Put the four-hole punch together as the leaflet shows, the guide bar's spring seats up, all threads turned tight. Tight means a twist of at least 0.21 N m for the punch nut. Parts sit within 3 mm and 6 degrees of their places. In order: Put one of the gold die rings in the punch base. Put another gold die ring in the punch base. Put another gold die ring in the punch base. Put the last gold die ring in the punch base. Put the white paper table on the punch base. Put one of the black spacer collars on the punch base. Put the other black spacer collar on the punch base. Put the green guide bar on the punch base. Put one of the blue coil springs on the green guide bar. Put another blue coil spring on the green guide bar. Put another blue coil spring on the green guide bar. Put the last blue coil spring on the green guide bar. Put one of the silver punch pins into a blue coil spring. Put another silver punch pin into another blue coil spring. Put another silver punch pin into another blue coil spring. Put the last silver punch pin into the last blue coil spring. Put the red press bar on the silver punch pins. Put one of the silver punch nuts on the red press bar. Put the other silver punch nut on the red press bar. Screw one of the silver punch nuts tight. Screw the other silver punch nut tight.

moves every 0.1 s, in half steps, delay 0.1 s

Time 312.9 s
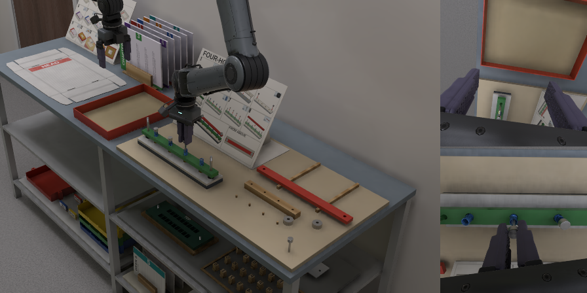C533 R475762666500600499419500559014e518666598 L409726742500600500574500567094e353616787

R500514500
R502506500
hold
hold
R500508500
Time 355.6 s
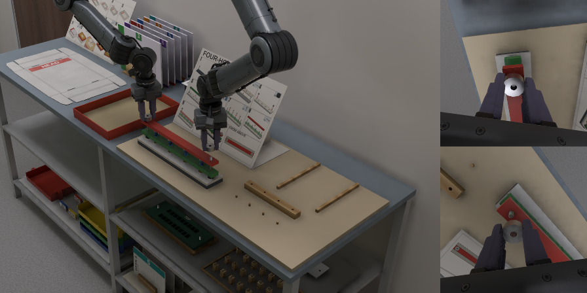C533 R496754646500600500401500483027e534646584 L441760703500600500590500544027e374668749

hold
R502502500498500500500
R502512491485500497500
R504522485472500496500
R503520489481500496500
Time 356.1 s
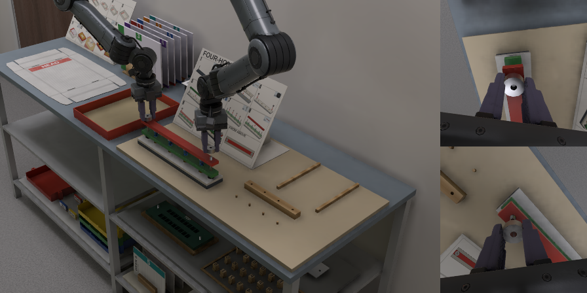C533 R496756645501600493402500483027e532647584 L441760703500600500590500544027e374668749

R503510495
R501506496
hold
R500502498
R501502496502500501500
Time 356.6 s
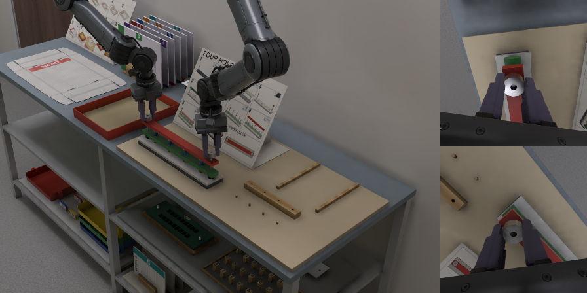C533 R497759643502599487402500483027e529651586 L441760703500600500590500544027e374668749

R501502498509500502500e522486499
R500502500517500502500
R500502500517500502500
R500502500513500503500
R500500502509500502500
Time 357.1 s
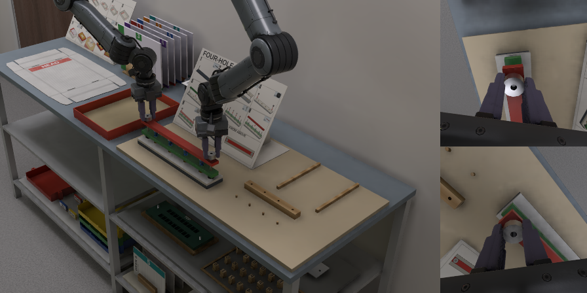C533 R497760643500600498401500483027e534648585 L441760703500600500590500544027e374668749

hold
R500500500
hold
R500500500500502500500 L500500500500502500500
R500504500500516500500 L500502500500516500500
R500508500500534500500 L500502500500534500500
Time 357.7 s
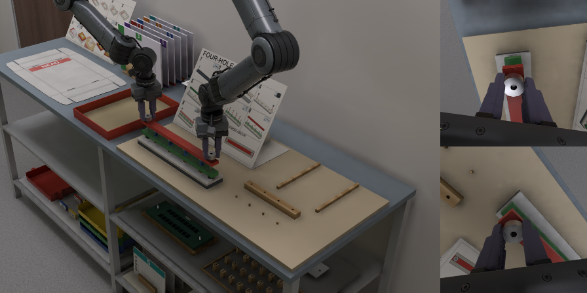C533 R497760643500600500401500483027e534646585 L441760703500600500590500543027e374668749

R500506500500560500500 L502502500500564500500
R500502502500584500500 L502502500500590500500
R500502502500594500500 L502502500500602500500
R500502502500596500500 L502502500500604500500e534502545
R500502502500596500500 L502502500500604500500
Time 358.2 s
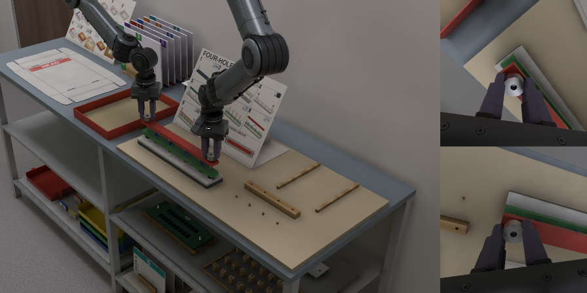C533 R497761643500600500410500543027e527647581 L441760703500600500598500480027e381668759

R500502502500596500500 L502502500500604500500
R500502502500598500500e453500485 L502502500500604500500
R500500502500598500500 L502502500500604500500
R500500502500596500500 L502502500500604500500
R500500502500596500500 L502502500500604500500e552500528
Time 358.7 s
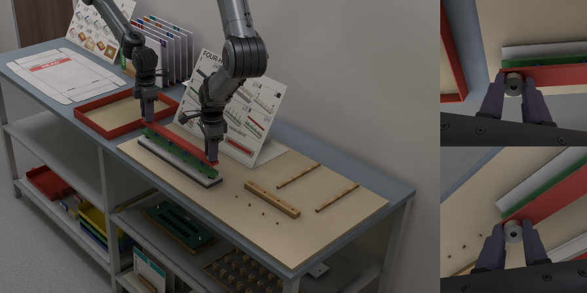C533 R497761643500600500480500598027e514647577 L440761703500600500538500408027e392668770

R500500502500596500500 L502502500500604500500
R500500502500596500500e421500497 L502502500500604498500
R500500502500596500500 L502502500500604498500
R500500502500596500500 L502502500500604500500e570498518
R500500502500596500500 L502502500500602498500
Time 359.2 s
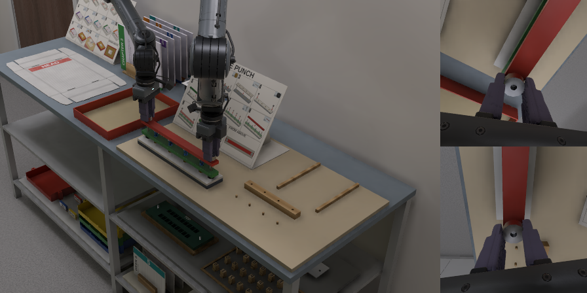C533 R497761643500600500565500576027e493646575 L440761703500600500445500417027e408668778

R500500502502596500500e403498524 L501502498500604498500e581492513
R500500502502596500500 L501502498500604500500
R500500502500594500500e404498544 L501500498500604500500
R500500502500594500500e407498551 L501500498500604498500
R500500500502590500512 L502500500500596498512
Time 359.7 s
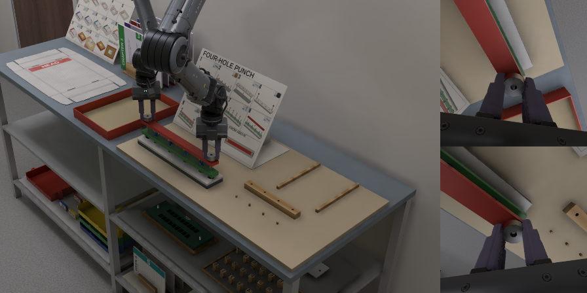C533 R497761643500600500600500495027e466646583 L441761704500600500400500499027e429666780

R500500500500556500500 L500500500500560500500
R500500500500518500500 L500500500500522500500
L500500500500504498500
hold
hold
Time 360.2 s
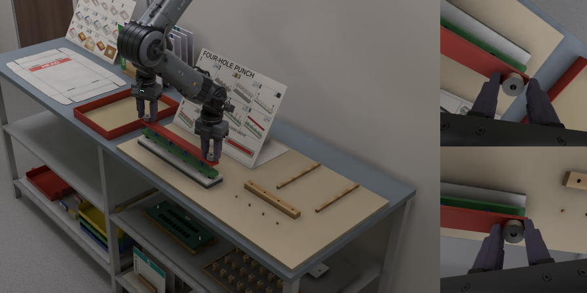C533 R497761643500600500588500453038e453645591 L441761704500600500410500544039e442663779

R500500500500492500500 L500500498500494500500
R500500500500454500500e512502491 L500500498500454500500e452512506
R500500500500412500500 L500500498500412500500
R499500502500394500500 L496500501500394500500
R504500499500390500500 L502500500500390500500e405514500
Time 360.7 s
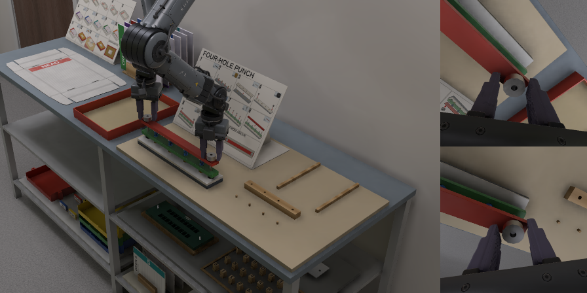C533 R496761643500600500599500486039e458646587 L440761703500600500401500511039e433665780

R502500500500390500500 L502502501500390500500
R498502500500392500500e612502462 L500502502500392500500
R498500500500392500500 L502500500500392498500
R502500500500392500500 L500500500500392498500e428502483
R500500500500392502500e587502495 L500500500500392500500
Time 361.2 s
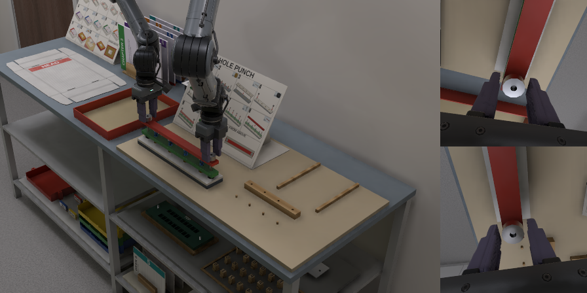C533 R497761643501600500561500579039e488646575 L441761703500600500441500419039e409668778

R498500500500392502500 L500500500500392500500
R498500500500390500500 L502498500500392498500
R500500502500390500500 L502498500500392498500
R500500500500392500500 L500500500500392500500
R500500500500392500500 L500500498500392500500e453500458
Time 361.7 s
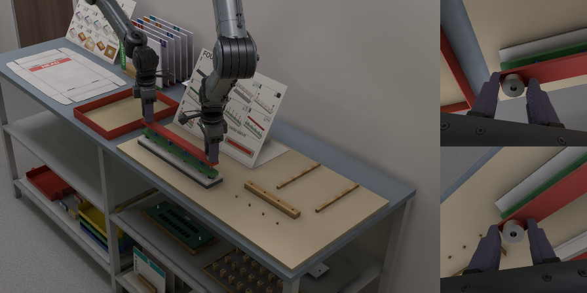C533 R497761643500600500462500592039e512647576 L441761704500600499541499409039e391668770

R500500500500392500500 L500500498502392500500
R500500500500392500500 L500500500502392500500
R500500500498390500500e553502524 L502500500500392500500
R500500500498390500500 L502500500500392500500
R500500500500392500500 L500500500500392500500e464498437
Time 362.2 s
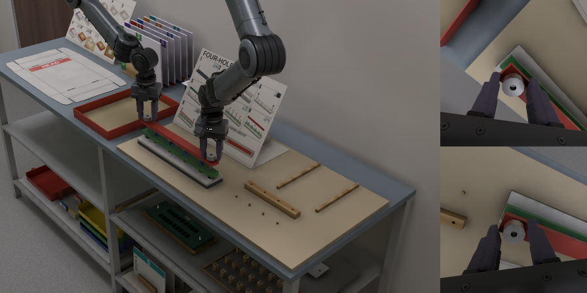C533 R497761643500600500401500513039e528647582 L441761703500600500599500490039e379668757

R500500500500392500500 L500500500500392500500
R498500500500390500500 L500502498500392500500
R500500500500390500500 L502500501502392500500
R500500500500390500500 L500500500502392500500
R500500500500392500500 L500500500500392500500e482484408
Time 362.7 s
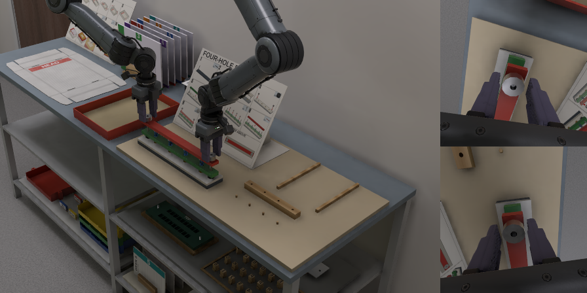C533 R497761643500600500439500421039e538647588 L441761703500600499559500581039e370667738

R500500500500392500500 L500500500500392500500
R500500500498390500500 L500500500500392500500
R500500502498390500500 L500500500500392500500
R499500502500392500500 L500500500500392500500
R500500500500390500500 L502500500500392500500
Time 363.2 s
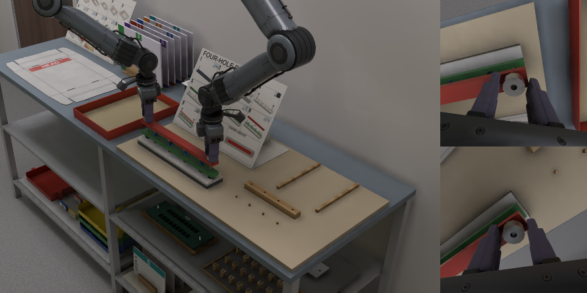C533 R497761643500600500538500407039e546648594 L441761703500600499459501591039e367661712

R500500500500398500500 L500500500502400501500
R500500500500438500500 L500500500502438501500
R500500500500478500500 L500500500500480500500
hold
R500500500500502500461 L500500500500502500461
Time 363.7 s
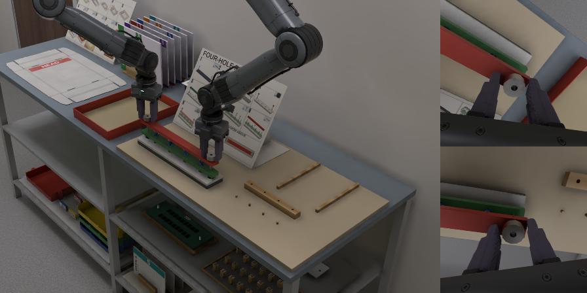C533 R497761643500600500589500454039e551648600 L441761703500600500410500544039e371655694

hold
hold
hold
hold
hold
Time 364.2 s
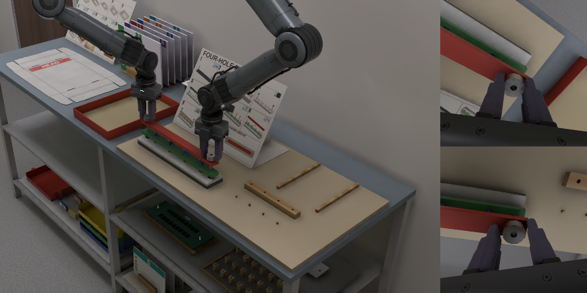C533 R497761643500600500588500453039e551648599 L440761703500600500410500544027e371655694

hold
hold
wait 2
R500500500500514500500 L502500500500514500500
R500502500500536500500 L502502500500534500500
R500502500500566500500 L502502500500564498500
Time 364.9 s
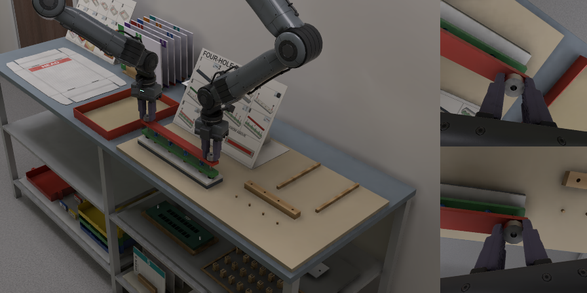C533 R497761643500600500586500450027e550648599 L440761703500600500412500548027e371656695

R500502500500592502500e483500480 L502502500500588498500
R500502500500604500500 L502502500500600500500
R500502500500606500500 L502502500500602500500
R500502500500606500500 L502502500500602498500
R500502500500608500500 L502502500500602498500
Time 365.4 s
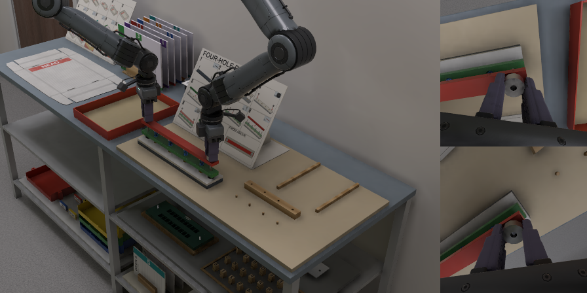C533 R497761643500600500522500402027e545648593 L440761703500600500472500596027e367662715

R500502500502608500500 L502502500500600500500
R500502500500606500500 L502502500500600500500
R500502502500606500500 L502502500500602498500
R500502502502608500500 L502500500500602498500
R500502502502608500500 L502500500500602500500
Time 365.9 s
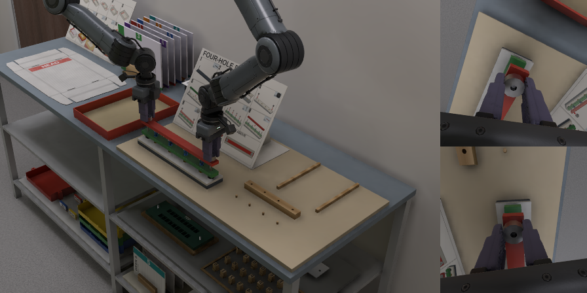C533 R497761643500600500429500430027e537647587 L440761703500600500562500578027e370667738

R500500502500606500500 L502500500500602500500
R500500502500606500500e465500484 L502500500500600498500
R500500502500606500500 L502500500500600500500
R500500502500606500500 L502500500500600500500
R500500502500606500500 L502500500500600500500
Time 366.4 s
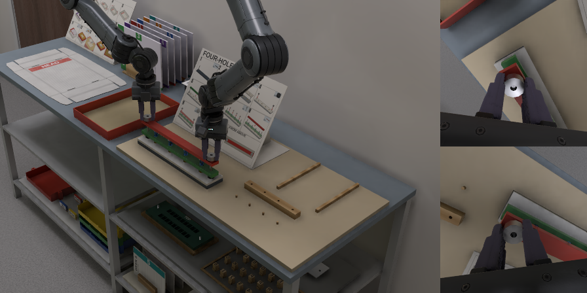C533 R497761643500600500403500523027e527647581 L441761703500600500600500494027e379668756

R500500502500606500500 L502500500500600500500
R502500501500606500500 L502500500500600500500
R502500501500606500500e437500486 L502500500500600500500e542500537
R502500501500606500500 L502500500500600500500
R502500501500606500500 L502500500500600500500
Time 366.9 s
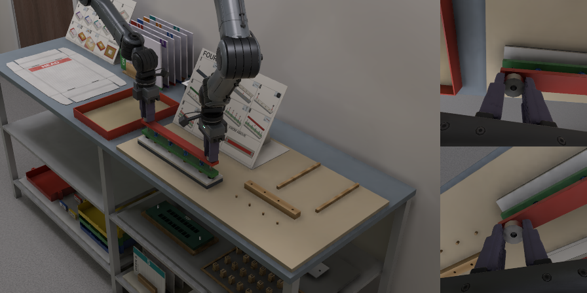C533 R496761643500600500469500595027e511647576 L441761703500600500553500415027e390669769

R502500501500606500500 L500500500500600500500e550500529
R502500501500604500500 L500500500500600500500
R502500501500604500500e404498511 L500500500500598500500
R502500501500606500500 L500500500500598500500
R502500500500606500500 L500500500500600500500e564496519
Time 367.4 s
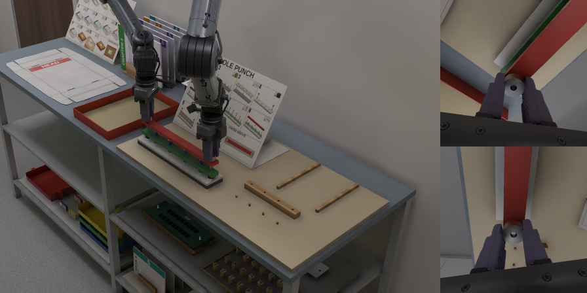C533 R497761643500600500564500577027e486646576 L441761703500600500461500408027e405668776

R502500500500604500500 L500500500500600500500
R502500500500604500500e398498554 L500500500500598500500
R502500500500606500500 L500500500500598500500
R502500500500606500500e405498575 L502500500500598500500e581488503
R502500500500606500500 L502500500500600500500
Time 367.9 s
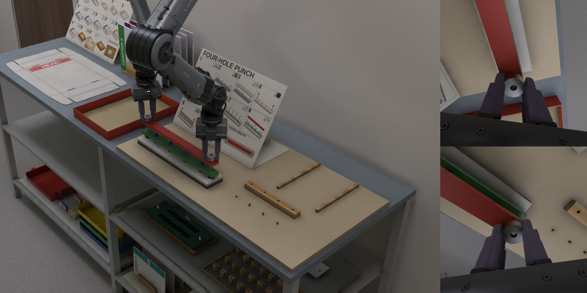C533 R497761643500600500599500487027e456646589 L441761703500600500402500479027e425666780

R500500500500598500512e426498586 L500500500500592500512
R500500500500560500500 L500500500500556500500
L500500500500518500500
hold
hold
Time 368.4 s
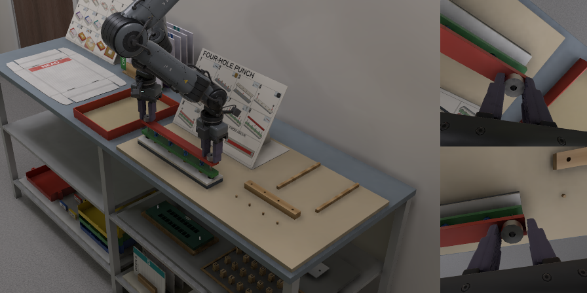C533 R497761643500600500569500428039e441645605 L440761703500600500409500542033e442663779

R500498502500500500500
R500500500500492500500 L502498500500492500500
R498500500500456500500e503500495 L502498500500456500500
R500500500500418500500 L501500498500418500500e422518509
R499500502500400500500 L496500499500400500500
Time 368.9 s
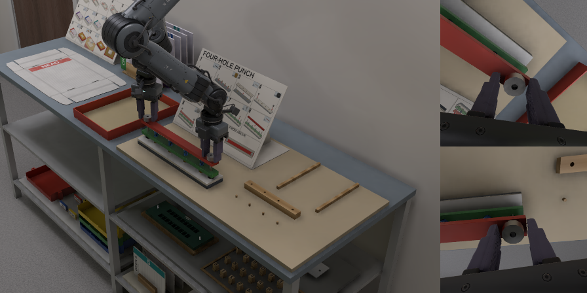C533 R497761643500600500579500439039e441645605 L441761703500600500404500528039e438664779

R501500498500398500500 L501500498500396498500
R500500500500398502500 L502500500500396498500e415510496
R500500502500398502500 L500500502500398500500
R500500500500398500500e601502441 L500500500500400500500
R500500500500398500500 L502500500500400498500
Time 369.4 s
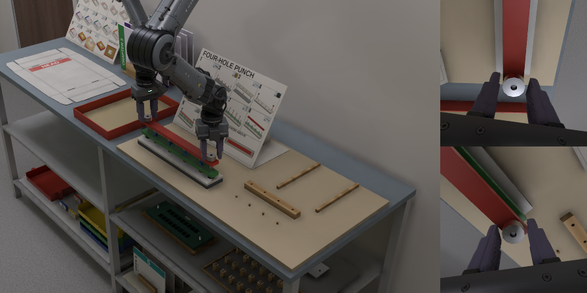C533 R497761643500600500595500530039e462646585 L440761703500600500423500436039e413668779

R500500500500398500500e608502461 L500500500500398498500
R500500502500398500500 L500500500500398500500
R500500500500398500500 L502500500500398500500
R500500500500398502500 L500500500500398500500e445500470
R500500500500398502500 L500500500500400500500
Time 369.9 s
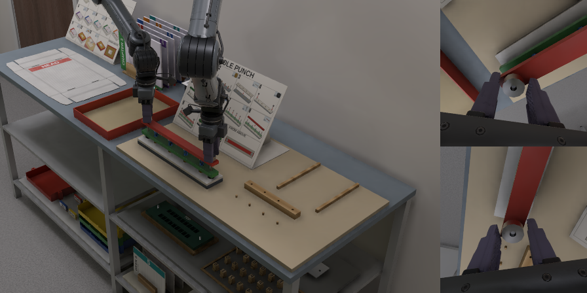C533 R497761643501600500527500596039e491647575 L441761703500600500511500401039e396669773

R500500500500400500500 L500500498500400500500
R500500500500400500500 L502500500502398500500e458500463
R500500500500398500500 L500500500502398500500
R500500500500398500500 L501500498500400498500
R499500502500398502500 L502500500500400498500
